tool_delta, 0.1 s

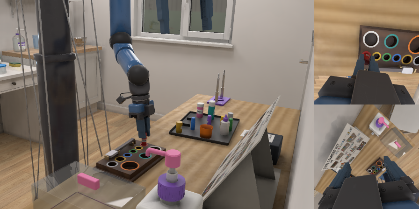R 66 33 694, 13 99 -9, -92 8 -37, 94. L -32 447 1051, 12 99 -9, -58 0 -81, 16. Base. Camera 517, 1 30 95, 100 -4 0

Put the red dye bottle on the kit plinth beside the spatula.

R500500500 L498500508500500500494 B500500500
